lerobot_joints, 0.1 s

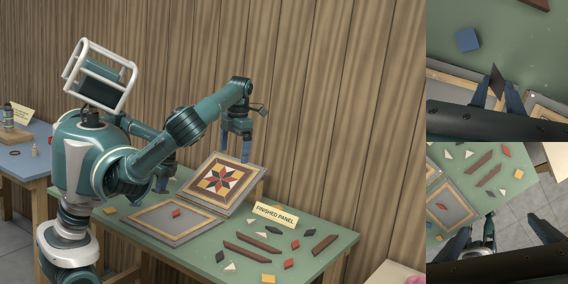R joints -16 135 40 97 -45 98 -147, 382 -292 401, 0 0 -100, 0 -100 0, 110. L joints 81 48 -91 115 -99 95 4, 384 209 68, -7 16 -98, 90 44 1, 29. Torso joints 423. Base. Camera -456 -1486 923, 51 80 -32, 86 -51 8
{"right_j1.pos": -15.8, "right_j2.pos": 134.8, "right_j3.pos": 39.8, "right_j4.pos": 97.4, "right_j5.pos": -44.9, "right_j6.pos": 98.0, "right_j7.pos": -147.0, "right_grip.pos": 100, "left_j1.pos": 80.6, "left_j2.pos": 47.9, "left_j3.pos": -91.5, "left_j4.pos": 115.5, "left_j5.pos": -99.0, "left_j6.pos": 95.3, "left_j7.pos": 4.4, "left_grip.pos": 26, "t1.pos": 423.2, "forward.pos": 0.0, "left.pos": 0.0, "turn_left.pos": 0.0}

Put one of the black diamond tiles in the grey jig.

{"right_j1.pos": -15.7, "right_j2.pos": 134.7, "right_j3.pos": 39.8, "right_j4.pos": 97.4, "right_j5.pos": -44.9, "right_j6.pos": 98.0, "right_j7.pos": -147.1, "right_grip.pos": 100, "left_j1.pos": 78.7, "left_j2.pos": 39.9, "left_j3.pos": -89.8, "left_j4.pos": 116.5, "left_j5.pos": -96.7, "left_j6.pos": 96.3, "left_j7.pos": 26.8, "left_grip.pos": 24, "t1.pos": 423.1, "forward.pos": -0.1, "left.pos": 0.0, "turn_left.pos": 0.0}
